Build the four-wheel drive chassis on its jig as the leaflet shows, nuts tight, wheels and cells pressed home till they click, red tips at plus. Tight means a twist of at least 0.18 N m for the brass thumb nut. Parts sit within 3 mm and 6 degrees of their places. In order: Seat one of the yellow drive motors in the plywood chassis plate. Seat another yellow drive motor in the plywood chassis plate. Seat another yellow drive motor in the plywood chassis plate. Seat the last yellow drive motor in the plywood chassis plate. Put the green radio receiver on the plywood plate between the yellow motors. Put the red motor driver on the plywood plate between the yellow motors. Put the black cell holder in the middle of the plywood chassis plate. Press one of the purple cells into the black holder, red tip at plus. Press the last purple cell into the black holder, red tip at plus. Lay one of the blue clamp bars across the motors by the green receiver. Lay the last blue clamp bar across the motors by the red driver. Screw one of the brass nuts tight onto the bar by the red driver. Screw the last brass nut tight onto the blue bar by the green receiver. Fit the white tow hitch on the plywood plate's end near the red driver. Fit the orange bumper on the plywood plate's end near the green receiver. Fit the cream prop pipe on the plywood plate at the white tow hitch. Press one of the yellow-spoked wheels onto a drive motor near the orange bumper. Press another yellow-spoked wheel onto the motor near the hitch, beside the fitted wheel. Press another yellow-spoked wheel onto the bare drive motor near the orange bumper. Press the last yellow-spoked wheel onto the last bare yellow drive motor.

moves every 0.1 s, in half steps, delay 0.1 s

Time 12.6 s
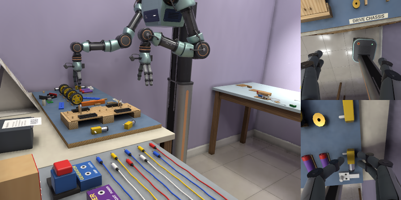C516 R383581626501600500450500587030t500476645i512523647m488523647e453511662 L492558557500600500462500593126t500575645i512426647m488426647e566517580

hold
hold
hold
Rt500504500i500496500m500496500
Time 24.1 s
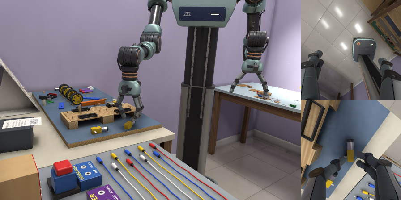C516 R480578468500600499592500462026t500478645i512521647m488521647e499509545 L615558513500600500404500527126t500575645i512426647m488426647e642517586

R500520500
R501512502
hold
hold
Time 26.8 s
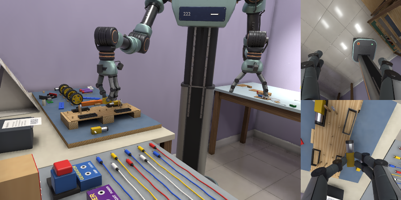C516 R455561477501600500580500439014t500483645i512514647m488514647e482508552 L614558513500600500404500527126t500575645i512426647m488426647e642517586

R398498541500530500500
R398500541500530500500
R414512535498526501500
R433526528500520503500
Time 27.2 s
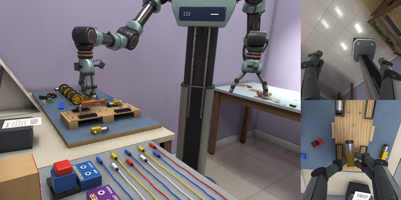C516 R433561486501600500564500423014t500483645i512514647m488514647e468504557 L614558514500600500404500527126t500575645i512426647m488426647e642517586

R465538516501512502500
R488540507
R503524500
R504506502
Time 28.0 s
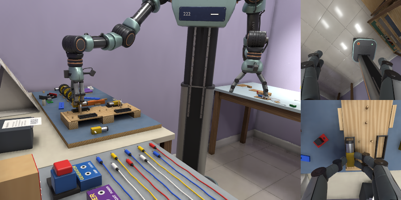C516 R423570489500600500556500417014t500483645i512514647m488514647e465501557 L614558514500600500404500527126t500575645i512426647m488426647e642517586

R505524504
R503518500
hold
R501500502
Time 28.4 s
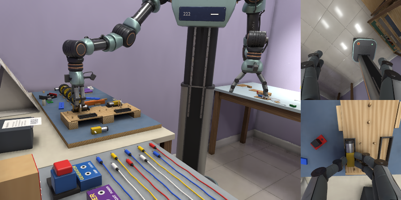C516 R424575490500600502556501417014t500483645i512514647m488514647e466501555 L614558513500600500404500527126t500575645i512426647m488426647e642517586

hold
hold
Rt500511496i500491497m500491497
Rt500504499i500497499m500497499
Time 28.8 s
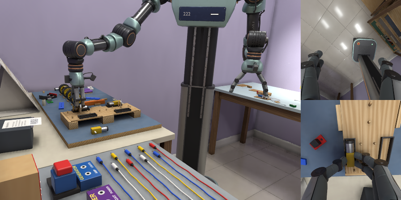C516 R424575490500600501556501417014t500483645i512514646m488514647e466501555 L614558514500600500404500527126t500575645i512426647m488426647e642517586

Rt500499500i500501500m500501500
Rt500498500i500502500m500502500
Rt500497500i500503500m500503500
Ri500503500m500503500
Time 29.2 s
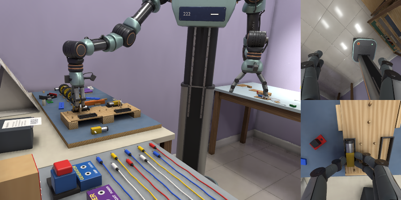C516 R424575490500600502556501417018t500481645i512516647m488516647e466501555 L614558514500600500404500527126t500575645i512426647m488426647e642517586

Ri500503500m500503500
Ri500503500m500503500
R502494503
R502478503
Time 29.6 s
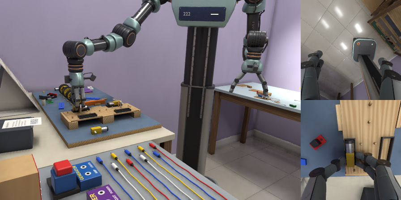C516 R424575490500600502556501417023t500479645i512519647m488519647e466501555 L614558513500600500404500527126t500575645i512426647m488426647e642517586

R501458502
R501446502497498500500
R502446503
R502464503497500500500
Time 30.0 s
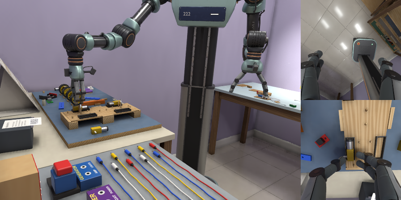C516 R424567490500600500557500418024t500479645i512520647m488520647e465502557 L614558513500600500404500527126t500575645i512426647m488426647e642517586

Rt500499500
R501498502
hold
hold
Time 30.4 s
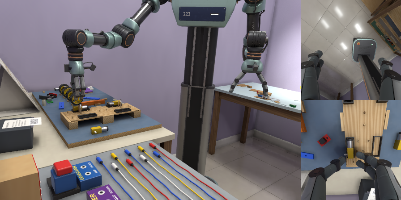C516 R424564490500600499556500417025t500478645i512520647m488520647e464502559 L614558514500600500404500527126t500575645i512426647m488426647e642517586

hold
R502496503 B500498497
B501491487
B501482472
B501473458
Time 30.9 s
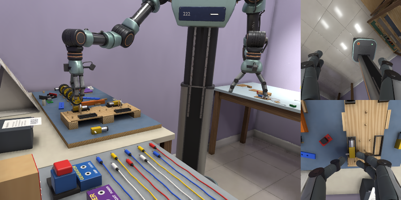C516 R422563492500600500555500417025t500478645i512520647m488520647e462502561 L613558513500600500404500529126t500575645i512426647m488426647e641517585

B501466446
B501460437
B501454428
B501452424
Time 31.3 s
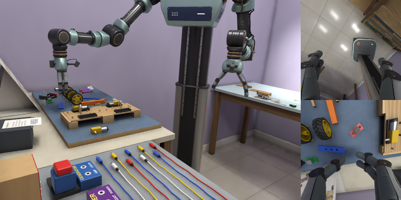C516 R395564519500600500542500409025t500478645i512520647m488520647e445502581 L587558511500600500409500542126t500575645i512426647m488426647e626517578

B501452424
B501456429
B501458433
B501463441
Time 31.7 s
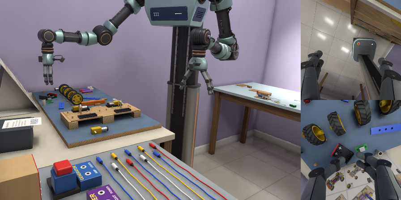C516 R363564565500600499522499402025t500478645i512520647m488520647e427502614 L549557516500600500421500561126t500575645i512426647m488426647e603517572

B501471454
B501480467
B500490482
hold
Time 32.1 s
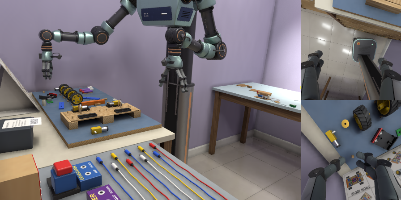C516 R349564599500600499507499400025t500478645i512520647m488520647e419502638 L526557524501600500430501572126t500575645i512426647m488426647e587517571

hold
hold
hold
hold
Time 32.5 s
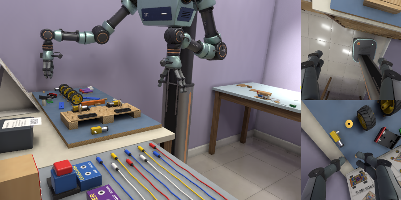C516 R350563600500600500506500400025t500478645i512520647m488520647e419502639 L526558523500600500431500573126t500575645i512426647m488426647e586517571

hold
hold
hold
hold
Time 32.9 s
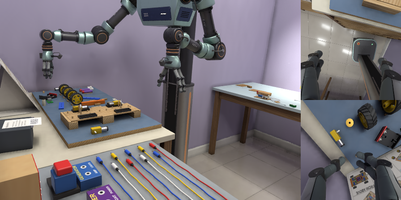C516 R349564600500600499506499400025t500478645i512520647m488520647e419502639 L525557523500600500431500573126t500575645i512426647m488426647e586517571

hold
R512512513500484500500t500498500i500503500m500503500
R524530529500466500500
R534546545500448500500
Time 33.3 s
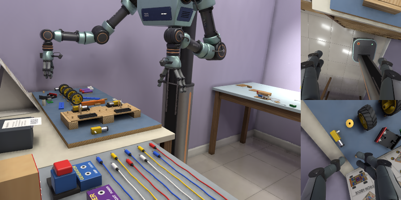C516 R350565601500600500511500401026t500478645i512521647m488521647e419502640 L525558523500600500431500573126t500575645i512426647m488426647e586517571

R539550548500440500500
R537544542500448500500
R527534530500462500500
R514518515500480500500
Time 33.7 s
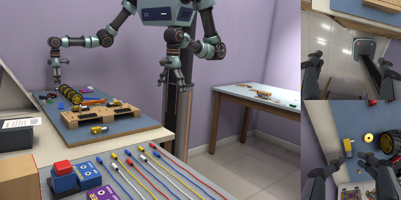C516 R357575610500600500547500412030t500476646i512523647m488523647e425507650 L525557523500600500431500573126t500575645i512426647m488426647e586517571

hold
hold
hold
hold
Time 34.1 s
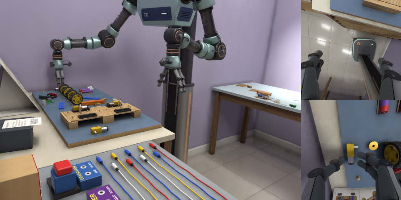C516 R358577612500600500555500416030t500476646i512523647m488523647e426508652 L525558523500600500431500573126t500575645i512426647m488426647e586517571

hold
hold
R504498502
hold
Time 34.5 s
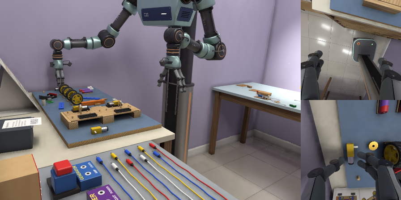C516 R358577612500600500554500416030t500476646i512523647m488523647e426508652 L525557523500600500431500573126t500575645i512426647m488426647e586517571

hold
hold
R500512500
R500526500
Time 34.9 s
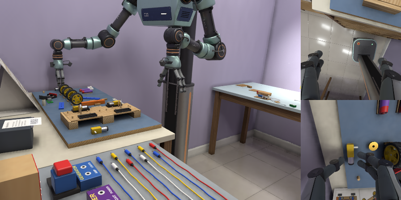C516 R358578612500600500554500416030t500476646i512523647m488523647e427508652 L525558523500600500431500573126t500575645i512426647m488426647e586517571

R502530499
R501522502
R501512502
hold
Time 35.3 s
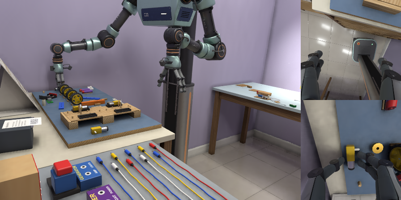C516 R358583612500600500554500416030t500476646i512523647m488523647e426508649 L525558523500600500431500573126t500575645i512426647m488426647e586517571

hold
hold
Rt500505500i500495500m500494500
hold
Rt500505500i500495500m500494500
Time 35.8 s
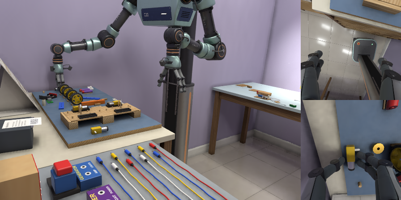C516 R358584612500600500554500416025t500479646i512521647m488520647e427508649 L525558523500600500431500573126t500575645i512426647m488426647e586517571

Rt500505500i500495500m500494500
Rt500505500i500495500m500494500
Rt500505500i500495500m500494500
Rt500503499i500497499m500497499
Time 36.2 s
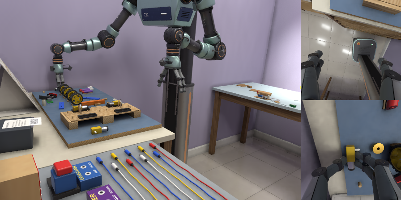C516 R358584612500600500554500416015t500483646i512516647m488515648e427508649 L525558523500600500431500573126t500575645i512426647m488426647e586517571

Rt500509496i500493497m500493497
Rt500515493i500489495m500489495
Rt500515493i500489495m500488495
R506486501501502502500t500515494i500488496m500487495
R513466500501506502500t500515494
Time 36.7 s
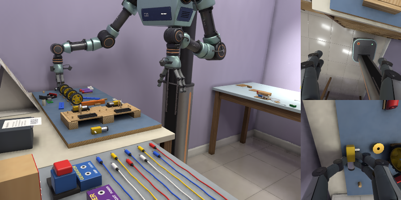C516 R358584612500600500554500416013t500485645i512516647m488514647e427508649 L525558523500600500431500573126t500575645i512426647m488426647e586517571

R528444501500516500500
R551426502500530500500i500487495
R562424499500534500500
R554438499499530498500
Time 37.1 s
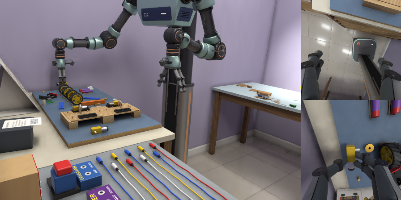C516 R364573612499600500544501410013t500485645i512516647m488514647e430509657 L525558523500600500431500573126t500575645i512426647m488426647e586517571

R537458500499520498500
R516482501
hold
hold
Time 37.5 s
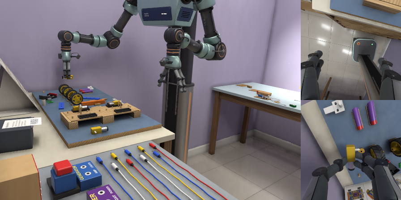C516 R372564612499600500530500405013t500485645i512516647m488514647e432509664 L525557523500600500431500573126t500575645i512426647m488426647e586517571

hold
R503498500500502500500
hold
R503498500500500500500 B500504506
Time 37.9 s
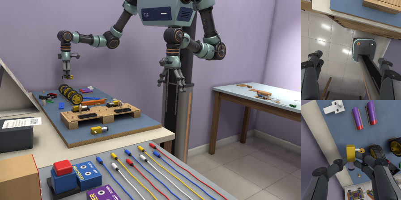C516 R371565612500600500530500404013t500485645i512516647m488514647e432509664 L525558523500600500431500573126t500575645i512426647m488426647e586517571

B501510517
B501518531
B502524543
B502531553
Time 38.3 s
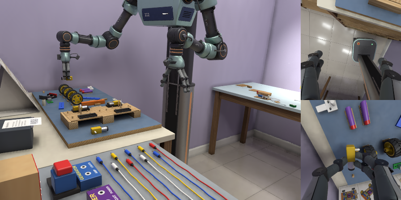C516 R373565603500600500534500406013t500485645i512516647m488514647e432509656 L531557521500600499428501569126t500575645i512426647m488426647e590517571

R508494497 B502537563
B501540569
B501543574
B501545578
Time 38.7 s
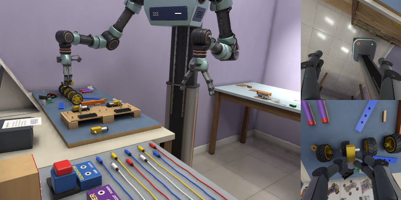C516 R388565564500600500550500413013t500485645i512516647m488514647e436509628 L558558511500600500417500555126t500575645i512426647m488426647e607517571

B501546580
B501544576
B501542573
B502539568
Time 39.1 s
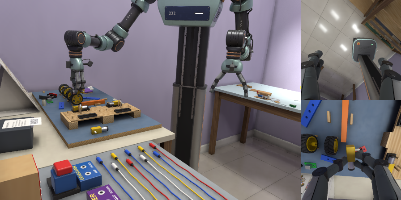C516 R417565520500600500569500427013t500485645i512516647m488514647e449509593 L594558508500600500406500535126t500575645i512426647m488426647e628517578

B502534561
B501529551
B501522539
B501516527
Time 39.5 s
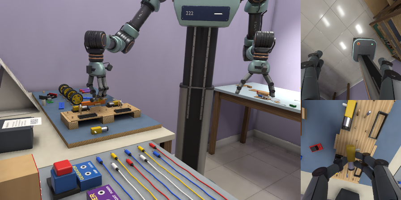C516 R447564490500600500581501441013t500485645i512516647m488514647e464509568 L623558510500600500402500517126t500575645i512426647m488426647e643517585

B501509515
hold
hold
hold
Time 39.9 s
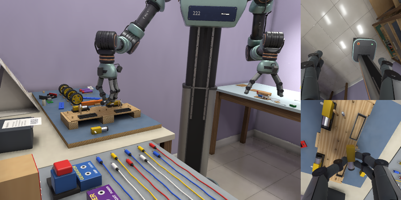C516 R456564483500600500584501445013t500485645i512516647m488514647e470509561 L631558512500600500401500512126t500575645i512426647m488426647e647517588

hold
hold
hold
R522492516500514500500
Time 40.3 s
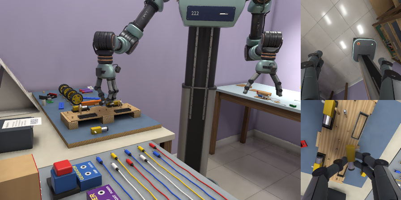C516 R455565483500600500584500445013t500485645i512516647m488514647e469509561 L630557512500600500401500512126t500575645i512426647m488426647e647517588

R542490533500530500500
R562488549500544500500
R571492554500548500500
R557512542500538500500
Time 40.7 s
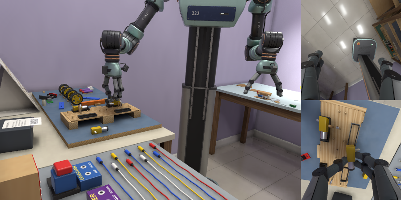C516 R463563489500600500572500430013t500485645i512516647m488514647e470511568 L630558512500600500401500512126t500575645i512426647m488426647e647517588

R536534525500524500500
R516544511500512500500
R505542504
R500524500
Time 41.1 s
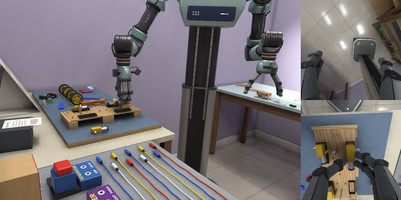C516 R471569495499600500556500417013t500485645i512516647m488514647e476514574 L631558512500600500401500512126t500575645i512426647m488426647e647517588

R500506503
hold
hold
R501502502499500498500
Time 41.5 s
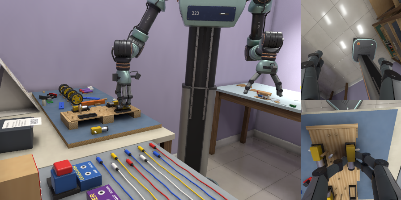C516 R471572495499600500556500417013t500485645i512516647m488514647e477515574 L630558512500600500401500512126t500575645i512426647m488426647e647517588

R500508503498500497500
R500514503498500497500
R500514503
hold
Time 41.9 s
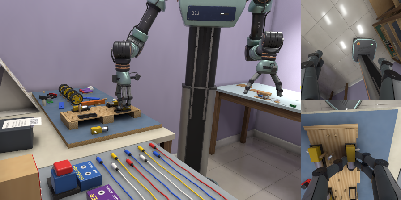C516 R471574495501600499556498417012t500485645i512516647m488514647e477515575 L630558512500600500401500512126t500575645i512426647m488426647e647517588

R502502503
hold
hold
R504490505
R504482505
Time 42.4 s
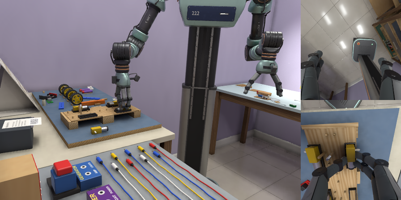C516 R471575495501600498556498417012t500485645i512515646m488513647e477515575 L630558512500600500401500512126t500575645i512426647m488426647e647517588

R502484503
hold
hold
hold
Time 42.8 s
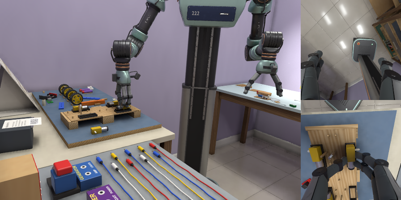C516 R471573495501600499556498417012t500485645i512515647m488513647e476514575 L630558512500600500401500512126t500575645i512426647m488426647e647517588

hold
hold
hold
R500498500
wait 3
R502500503498500504500
